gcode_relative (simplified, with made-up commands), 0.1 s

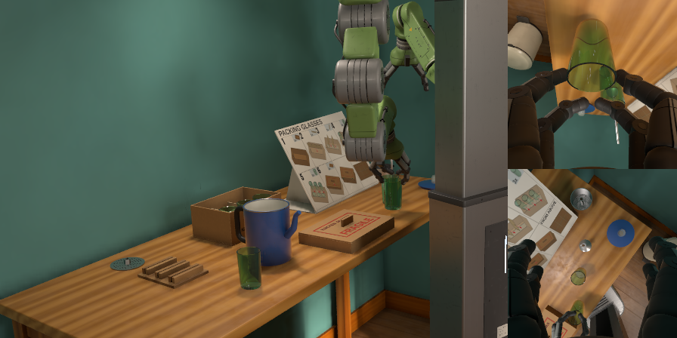R 491 -292 374, 35 -23 -91, -55 -84 -1, 126, tips 18 -74 147, 18 74 147, -18 74 147, -18 -74 147. L 332 -104 126, 25 -40 -88, 85 52 0, 50, tips 19 32 147, 18 -34 147, -18 -11 141, -18 11 141. Base. Camera -1169 1215 640, 85 -47 -23, -50 -87 -7

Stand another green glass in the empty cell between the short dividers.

T2 G91 G1 X6.7 Y11.7 Z20.1 A0.0 B0.0 C2.1 S35.1
